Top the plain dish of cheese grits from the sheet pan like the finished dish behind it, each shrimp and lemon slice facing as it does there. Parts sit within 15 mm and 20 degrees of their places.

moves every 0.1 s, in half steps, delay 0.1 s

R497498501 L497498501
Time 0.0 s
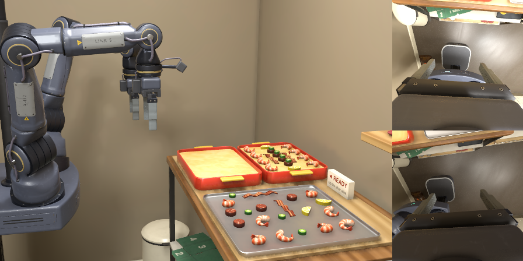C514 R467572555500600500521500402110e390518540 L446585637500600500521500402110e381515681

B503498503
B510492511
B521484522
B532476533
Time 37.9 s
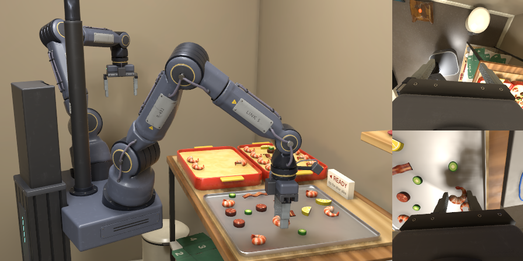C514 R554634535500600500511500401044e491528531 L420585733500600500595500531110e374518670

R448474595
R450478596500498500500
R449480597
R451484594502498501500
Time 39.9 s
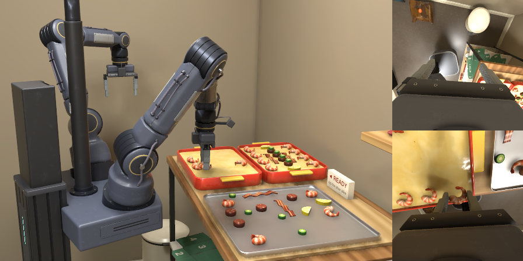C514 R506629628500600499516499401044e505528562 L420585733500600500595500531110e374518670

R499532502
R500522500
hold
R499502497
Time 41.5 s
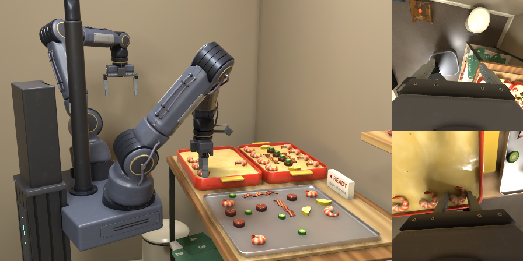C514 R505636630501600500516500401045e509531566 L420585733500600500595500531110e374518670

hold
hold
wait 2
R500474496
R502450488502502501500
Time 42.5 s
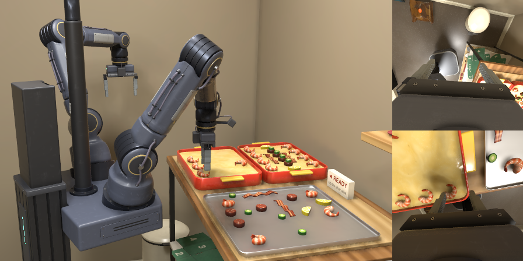C514 R508626621500600500510500401057e501526557 L420585733500600500595500531110e374518670

R535486383500524500500
R536492381500524500500
R537498382500524500500
R537502379498524499500
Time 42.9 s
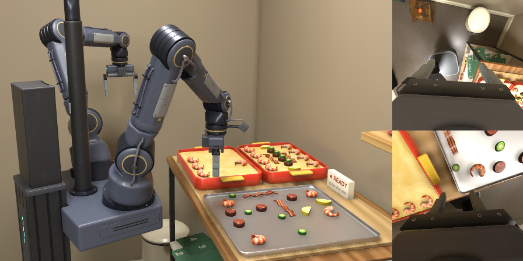C514 R516623597500600501493501400057e483519544 L420585733500600500595500531110e374518670

R535504383498524499500
R536506381500524500500
R537510382500524500500
R537512382498524499500
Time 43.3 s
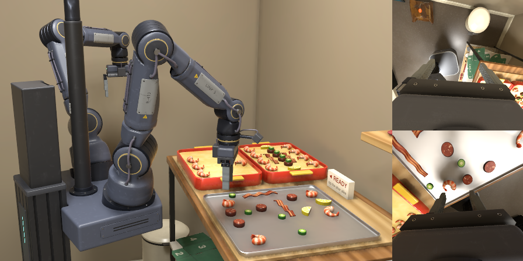C514 R523624573500600501476501403057e471516542 L420585733500600500595500531110e374518670

R537514382498524499500
R536518384498522499500
R536522384498522499500
R536524385499524502500
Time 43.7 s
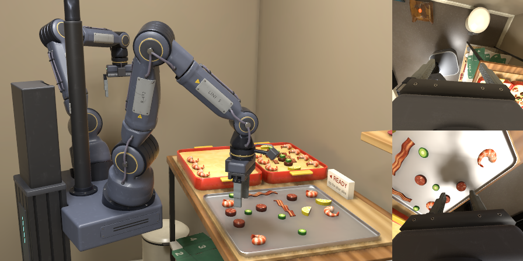C514 R531628548500600501460501408057e472517542 L420585733500600500595500531110e374518670

R533528395500522500500
R527530410498518499500e540524471
R519530433498514499500
R510524460498508499500
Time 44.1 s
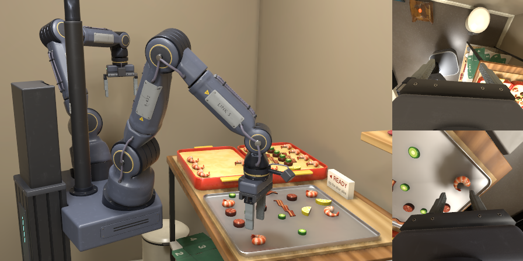C514 R537634527500600500447500415057e481521538 L420585733500600500595500531110e374518670

R505514482
hold
R500500500500500500500
hold
R499502502
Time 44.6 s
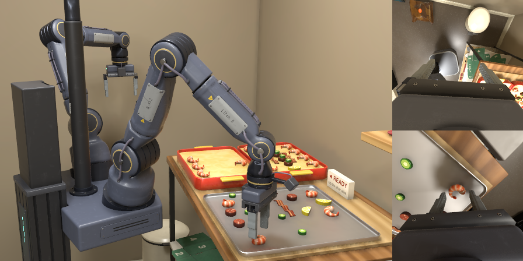C514 R538637524500600500445500417057e484523535 L420585733500600500595500531110e374518670

R497516501500496500500
R497532501500494500500
R497532501
R498522499500498500500
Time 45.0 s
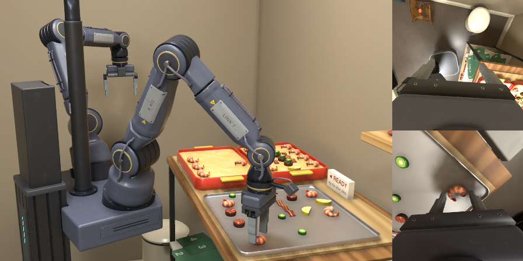C514 R538641524500600500447500415057e486524534 L420585733500600500595500531110e374518670

hold
R498502499
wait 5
R499498502
hold
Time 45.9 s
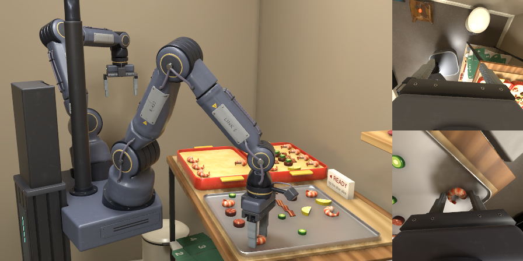C514 R538643524500600500447500415057e488526533 L420585733500600500595500531110e374518670

hold
hold
R498500499500500500486
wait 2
R498498499
hold
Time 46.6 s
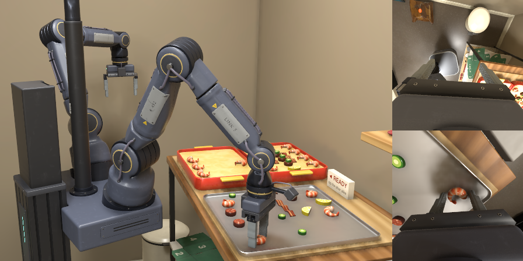C514 R538643524500600500447500415051e488526533 L420585733500600500595500531110e374518670

hold
hold
hold
R499474502
R500452509501498498500
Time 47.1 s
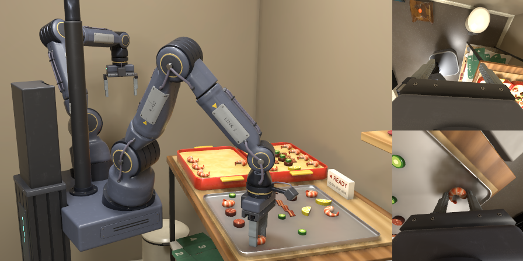C514 R538643524500600500447500415045e488526533 L420585733500600500595500531110e374518670

R502444530501492498500
R501454555500484500500
R504464583500478500500
R504470599500474500500
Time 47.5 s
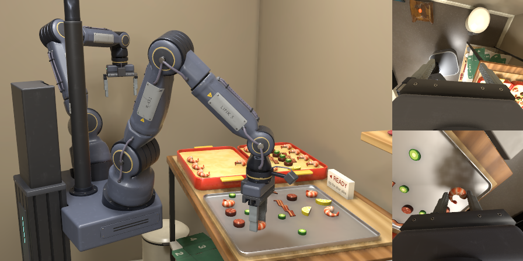C514 R539634530500600500452500412045e482522537 L420585733500600500595500531110e374518670

R504474608500472500500
R505478611500470500500
R506482609500470500500
R506484609502470501500
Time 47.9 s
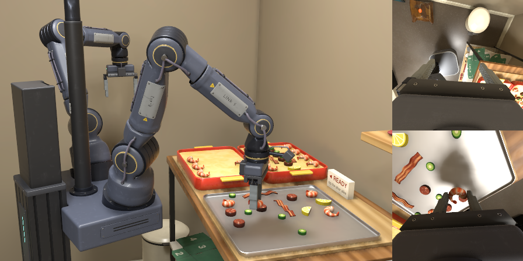C514 R540628552500600500470500404045e480520540 L420585733500600500595500531110e374518670

R506488609502472501500
R506490609500472500500
R506490609500470500500
R506492609503470499500e553522515
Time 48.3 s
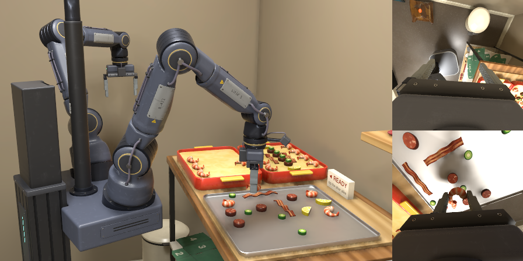C514 R541626575500600500491500400045e487522541 L420585733500600500595500531110e374518670

R504494608503472499500
R504496608500472500500
R505496611500470500500
R506500609500470500500
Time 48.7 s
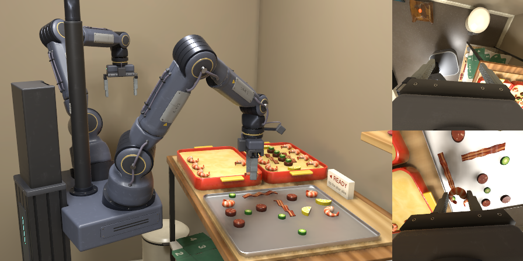C514 R543624598500600500512500401045e499527546 L420585733500600500595500531110e374518670

R505502611500470500500
R505504607501472498500
R504508604503472499500
R504512595502474501500e547542561
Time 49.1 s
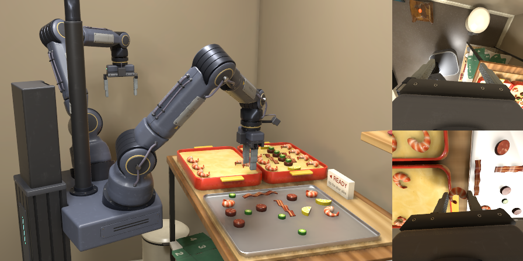C514 R544625621500600500533500406045e511533558 L420585733500600500595500531110e374518670

R503518576500478500500
R501524557501484498500
R501530532501492498500
R501536514
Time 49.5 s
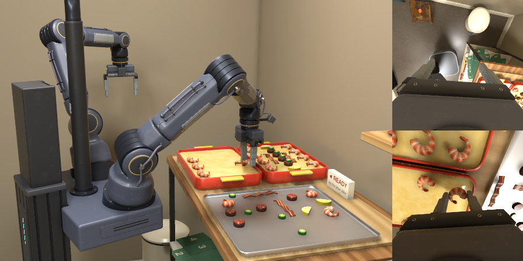C514 R545629638500600500547500412045e519541570 L420585733500600500595500531110e374518670

R501532503
R498522499
R497510496
R499502497
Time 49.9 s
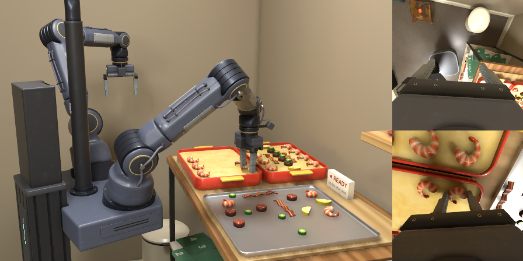C514 R545635640500600500548500412045e521544573 L420585733500600500595500531110e374518670

hold
R499498497500498500500
hold
hold
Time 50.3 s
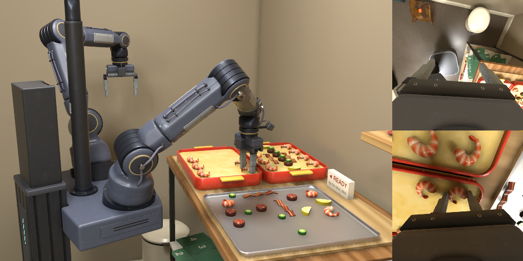C514 R545636639500600500549500413045e521544573 L420585733500600500595500531110e374518670

hold
hold
R500498500500500500513
hold
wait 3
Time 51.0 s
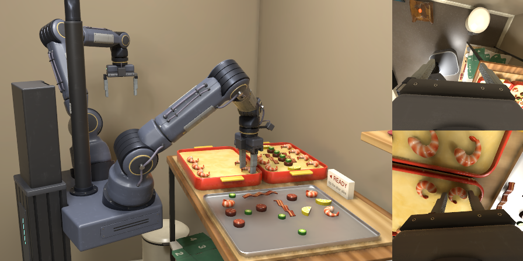C514 R545636640500600500549500413058e521544573 L420585733500600500595500531110e374518670

hold
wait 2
R500474496500502500500
R506450489500504500500
R520446470503510499500
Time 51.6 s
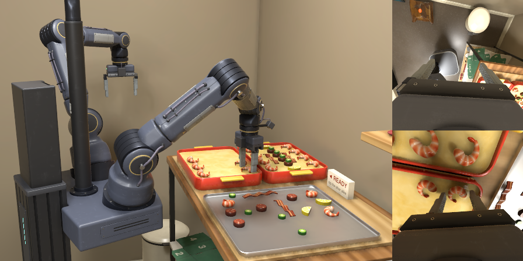C514 R546632639500600500548500412058e521543572 L420585733500600500595500531110e374518670

R539460444500518500500e490486459
R559476418500526500500e495492450
R572484402500532500500e494496447
R579492393500536500500
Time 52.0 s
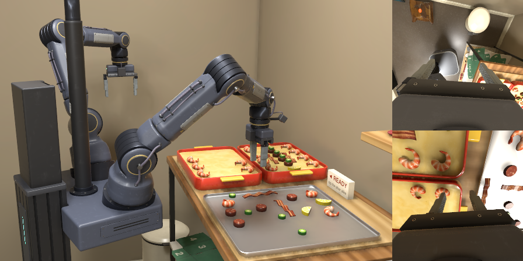C514 R555625627500600500535500406058e518540565 L420585733500600500595500531110e374518670

R577498392500538500500
R580504391500538500500
R578508394500536500500
R577514396500534500500e516524470
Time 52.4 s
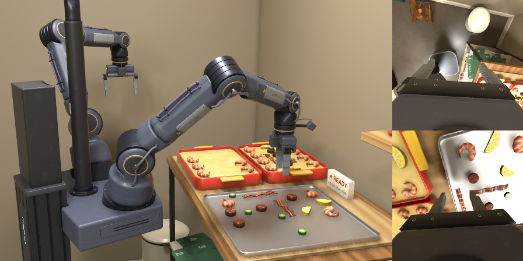C514 R571625605500600501509501400058e517540555 L420585733500600500595500531110e374518670

R577518392498536499500e520532470
R579520393498536499500
R577524396500536500500
R571528404501532498500
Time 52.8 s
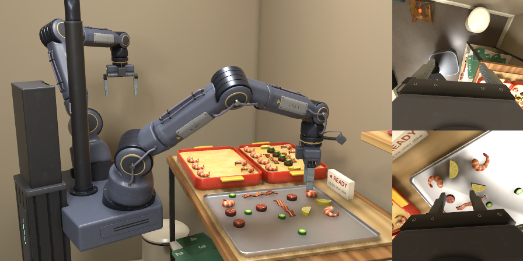C514 R588629583500600500484500401058e521546549 L420585733500600500595500531110e374518670

R559530418499528497500
R541528440498520499500
R527524462500514500500
R510514485
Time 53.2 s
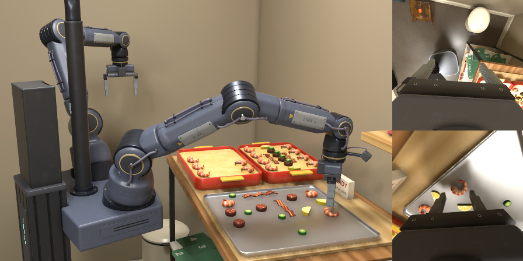C514 R599636568499600500466500406058e526555547 L420585733500600500595500531110e374518670

R502504496
hold
hold
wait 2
R496516500498498499500
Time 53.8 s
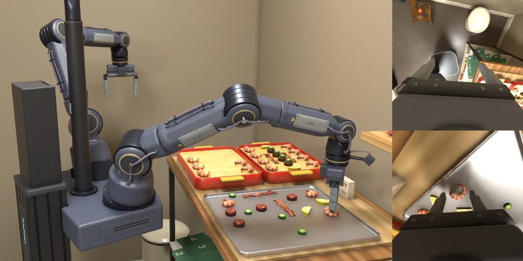C514 R600637567500600500465500406058e527557547 L420585733500600500595500531110e374518670

R495532502
R496534500500498500500
R498522499
R498510499
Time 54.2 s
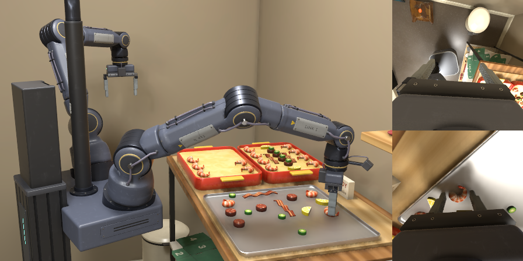C514 R600642567500600500466500406058e528559547 L420585733500600500595500531110e374518670

hold
hold
hold
R498498499500500500485
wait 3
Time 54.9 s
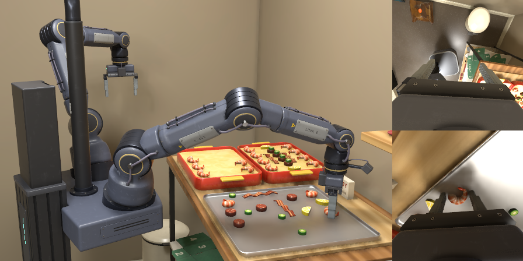C514 R600643567500600500466500406058e528559547 L420585733500600500595500531110e374518670

hold
hold
hold
hold
R496472500
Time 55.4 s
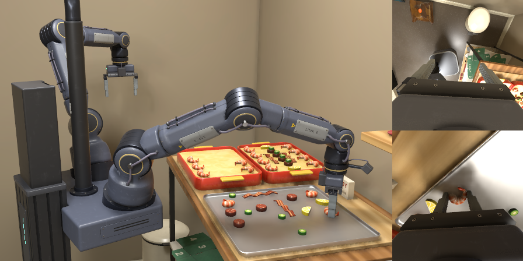C514 R600643567500600500466500406045e528559547 L420585733500600500595500531110e374518670

R493450505500498500500
R477444522501494498500e481466497
R460456542500492500500e476460499
R443462561500490500500e471452503
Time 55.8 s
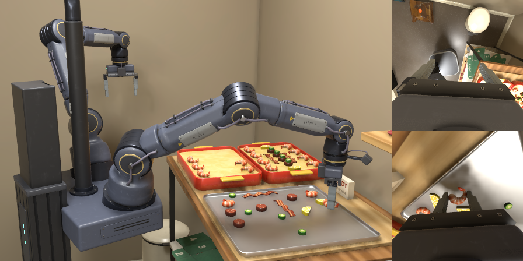C514 R598636569500600500468500405045e526555547 L420585733500600500595500531110e374518670

R430468576500486500500
R423474582500484500500
R423478582500484500500
R425482578500484500500
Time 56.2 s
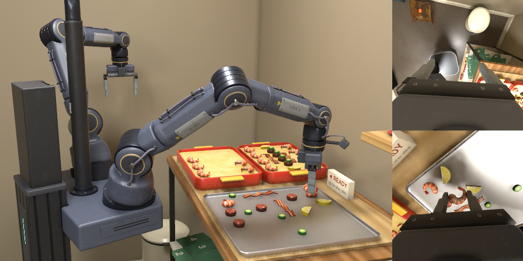C514 R585630583501600500477500403045e519544548 L420585733500600500595500531110e374518670

R424484580502484501500
R423486582501484503500e484480518
R425488578499486502500e488486519
R423490582500486500500
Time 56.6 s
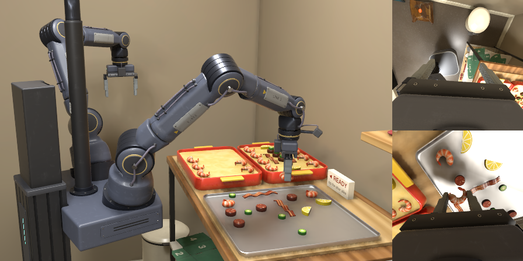C514 R570626600500600500488500401045e515538552 L420585733500600500595500531110e374518670

R424490580500484500500
R426492581502484501500
R427494579502486501500
R424494580500486500500
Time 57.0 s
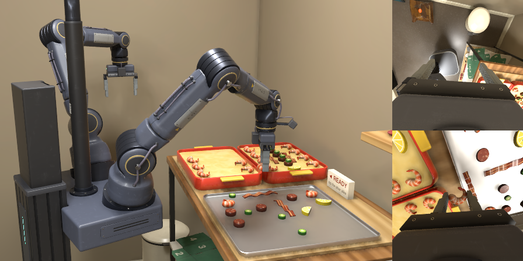C514 R554625617500600500499500400045e512535558 L420585733500600500595500531110e374518670

R425494578500484500500
R425494578500484500500e505504541
R424494580502484501500
R428496577502484501500
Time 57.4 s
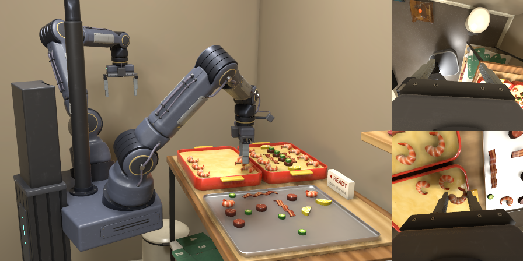C514 R539624634501600500510500400045e512534567 L420585733500600500595500531110e374518670

R427498579500484500500
R424498580500486500500
R424500580502486501500
R425500578502484501500e499516567
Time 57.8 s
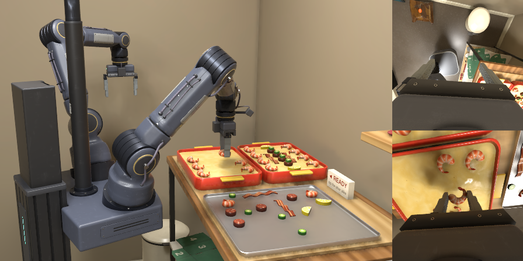C514 R523623651500600500521500402045e512535579 L420585733500600500595500531110e374518670

R425502578500484500500e496520572
R427504579500484500500e489522576
R427506579502486501500e484522577
R430510574502486501500e481524574
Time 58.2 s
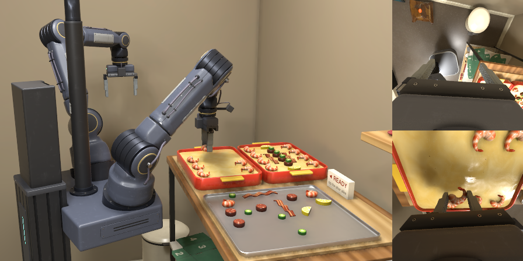C514 R508624668500600500532500405045e511539594 L420585733500600500595500531110e374518670

R434514569502486501500e479526570
R446520555500488500500e482526560
R461524540501492498500
R478530520
